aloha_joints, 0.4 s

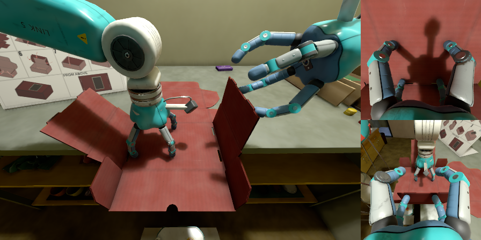R joints 34 65 -47 125 -68 38 -97, 340 -112 181, 1 90 -44, 71 -31 -63, 80, tips 0 -47 123, 45 0 123, 0 46 123, -46 0 123. L joints 74 29 -91 103 -108 72 -43, 360 65 14, 0 0 -100, -71 -71 0, 112, tips 0 63 123, 63 0 123, 0 -63 123, -63 0 123. Torso joints 471. Base. Head 0 43. Camera 158 0 270, 73 0 -68, 0 -100 0
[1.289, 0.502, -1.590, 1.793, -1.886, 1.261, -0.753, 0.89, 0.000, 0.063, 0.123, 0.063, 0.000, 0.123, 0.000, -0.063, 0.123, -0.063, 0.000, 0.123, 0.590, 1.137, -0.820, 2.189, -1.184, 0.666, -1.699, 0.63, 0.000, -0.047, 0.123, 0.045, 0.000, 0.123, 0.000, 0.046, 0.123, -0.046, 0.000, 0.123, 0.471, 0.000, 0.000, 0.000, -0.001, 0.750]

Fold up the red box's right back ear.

[1.277, 0.499, -1.600, 1.783, -1.896, 1.250, -0.758, 0.89, 0.000, 0.063, 0.123, 0.058, 0.000, 0.125, 0.000, -0.063, 0.123, -0.055, 0.000, 0.125, 0.762, 1.089, -0.793, 1.857, -1.090, 0.942, -1.793, 0.53, 0.000, -0.044, 0.123, 0.044, 0.000, 0.123, 0.000, 0.043, 0.123, -0.044, 0.000, 0.123, 0.471, 0.000, 0.000, 0.000, -0.001, 0.749]
